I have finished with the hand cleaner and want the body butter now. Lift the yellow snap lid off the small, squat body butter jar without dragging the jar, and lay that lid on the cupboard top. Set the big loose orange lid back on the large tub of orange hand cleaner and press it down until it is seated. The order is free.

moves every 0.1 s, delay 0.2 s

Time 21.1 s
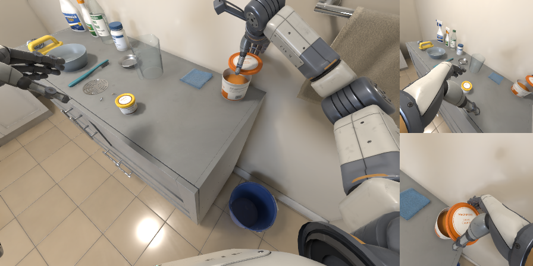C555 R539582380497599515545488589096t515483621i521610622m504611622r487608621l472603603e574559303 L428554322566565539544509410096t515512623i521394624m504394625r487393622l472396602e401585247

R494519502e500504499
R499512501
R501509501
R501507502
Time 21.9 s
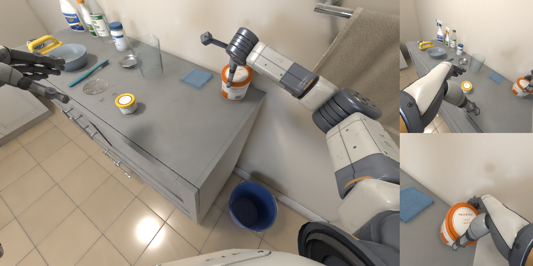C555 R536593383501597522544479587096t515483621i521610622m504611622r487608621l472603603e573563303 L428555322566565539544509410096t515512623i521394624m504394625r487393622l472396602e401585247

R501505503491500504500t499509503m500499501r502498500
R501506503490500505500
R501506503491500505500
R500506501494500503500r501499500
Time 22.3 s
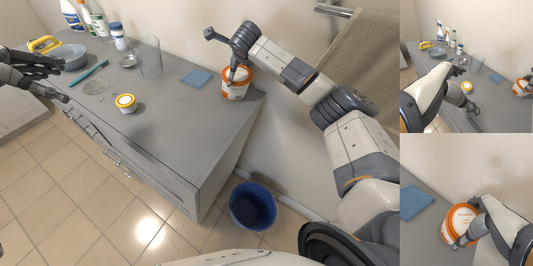C555 R537595384496599511545492589096t515483621i521610622m504611623r488608621l472603603e570561304 L428555322566565539544509410096t515512623i521394624m504394625r487393622l472396602e401585247

R499507500
R499507500
hold
hold
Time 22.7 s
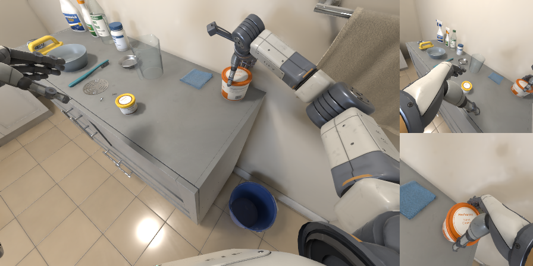C555 R536596384492599507545498589096t514482621i521610622m504611623r488608621l472603603e569561305 L428554322566565539544510410096t515512623i521394624m504394625r487393622l472396602e401585247

R500508499t501511503i500494502r500499500
R500510499499500500500t501512504i500493503
R499511499t501514504i500492503m500498500
R499512499t501519506i499488504m500496501
R499513498498500500500t501521506i499487504
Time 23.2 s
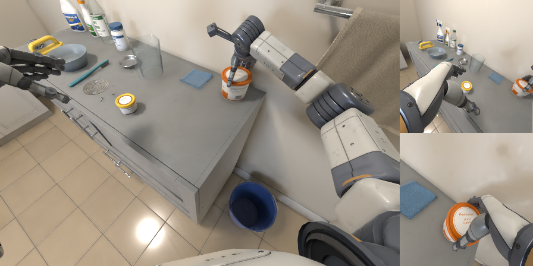C555 R536596384492599507545498589096t515483621i521611622m504612623r488609620l472603603e569561305 L428555322566565539544509410096t515512623i521394624m504394625r487393622l472396602e401585247

R500515498t501520506
R500516498t501517505i499489504m500496501
R500518498t500516505i499493503m500497501r500499500
R499519498497500499500t500513504i499494502m500498500
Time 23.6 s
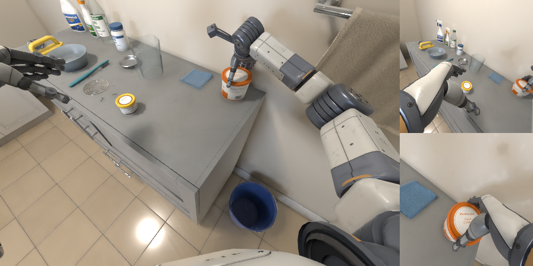C555 R536597384491599506545498589096t515483621i522611622m504612623r488610620l472603603e569562305 L428554322566565539544510410096t515512623i521394624m504394625r487393622l472396602e401585247

R500518498t500511504r500499500
R501516498t500510504i499492503m501498500r501500500
R501515498498500500500t500512504
Rt500516505i499490504m500497501
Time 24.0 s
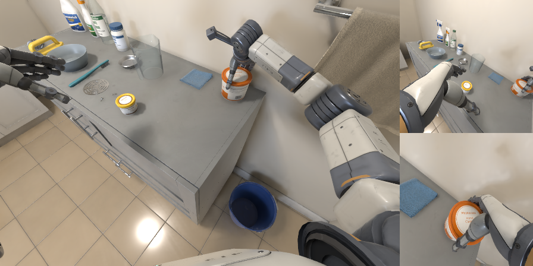C555 R536599384492599506545499589096t515481621i522614620m504612622r487612619l472604602e569562305 L428555322566565539544510410096t515512623i521394624m504394625r487393622l472396602e401585247

Rt500517505i499489504m500496501r500498501l500502499
Rt500520505i499487504m500495501
Rt500523506i499486505m500494501
R501513499t500518505i499489504m500495501l500499500 Lr500504500l500502501
R500508498498500500500t500505502i500497502m500499501r500499500l500499500 L500502504499500501500t500486503i500507502m500504500
R499503498499500500500t500499499i500501499m500501499r500501499l500501499 L499504507499501502500t500497501i500503501m500503500
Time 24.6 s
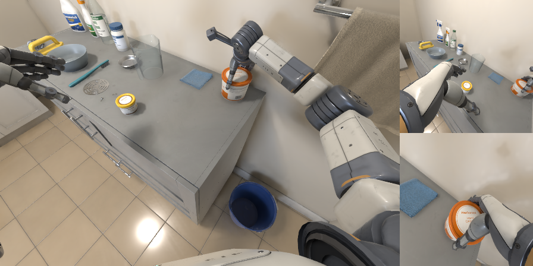C555 R536599384491599506545499589096t515484621i522614620m503612622r487612619l472606601e569562305 L428554322566565539544510410096t515512623i521394624m504394625r487393622l472396602e401585247

R498500498t500497498i500503498m500503498r500503498l500504498 L499505510499501502500t500478504i500512503m500509501
R498498498500500500500t500495496i500504497m500505496r500505497l500506496 L498506512498501503500t500505499i500498500m500501500
Rt498492494i499505496m500507494r501507495l500509494 L497508514498502504500m500499500
R499497499t497494496i499502497m501506495r501506495l500505496 L497510516498503505500
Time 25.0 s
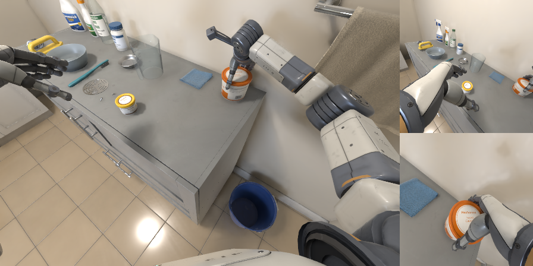C555 R535598383491599505545499589096t516482620i522618618m503615620r487615617l472608600e570562304 L428556324564567537542509410082t515498627i521403627m504400626r488397622l472398603e401584248

R499493499t500497498i499499500r500501499 L497511518497502505500
R499487499i500497502m500498502r500499501l500503497 L496511519497502505500
R495474497i500498502 L496511519497502505500
R488464493l500502498 L497511519497502505500
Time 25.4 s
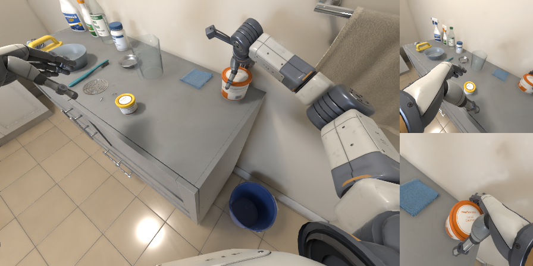C555 R535596382491599506545499589096t514476616i521620615m504622615r487620613l472613596e570561304 L427561332560573532538508408096t515509624i521397625m504398626r488397622l472398603e401581252

R476465490501497504500 L497511519497503505500
R466475488501495508500 L497512519497503505500
R459488487502493511500e492505502 L497511518498502505500
R455497487502492513500 L497511518498502506500
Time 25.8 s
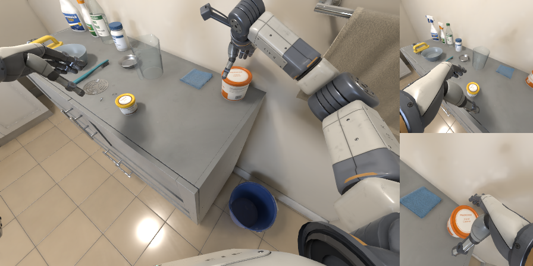C555 R527582379487599507543500590096t515476616i521618617m504619618r487619614l473613596e567556306 L425566340556579525533506406096t515509624i521397625m504398626r487397622l472398603e402579258

R455503488502491514500 L497512518497502506500
R454504488502491514500 L498513518497502505500
R453504488503492515500 L498514517497502505500
R454504488503492514500 L499514516497502505500
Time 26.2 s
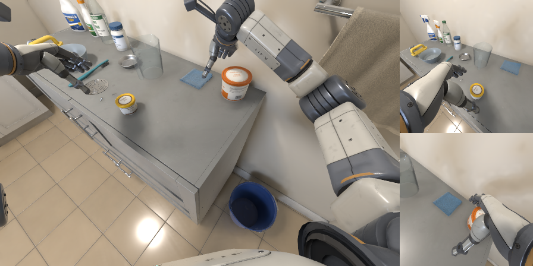C555 R506581374467594507531504595096t515476616i521618617m504619618r487619614l473613596e564560307 L424571348549585520529505404096t515509624i521397625m504398626r487397622l472398603e404576264

R454505488502491514500 L500515516497503505500
R455505489502492514500e485518498 L501517515498503505500
R454505489502492515500 L502518513498502506500
R454507489503492514500 L503518511497502506500
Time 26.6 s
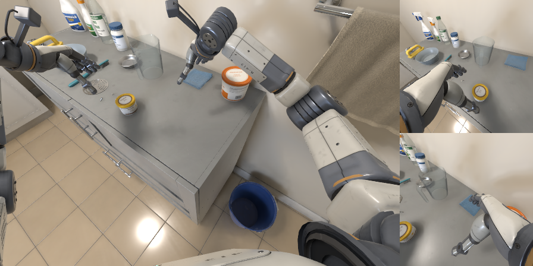C555 R482583368445583505516505599096t515476616i521618617m504619618r487619614l473613596e558567306 L423579356543590513524503403096t515509624i521397625m504398626r487397622l472398603e408574269

R456513490503492514500 L504518509497502505500
R457520492502492514500 L505519507497502504500
R460527494502492514500 L505517505498502504500
R465532495503492513500 L504514503
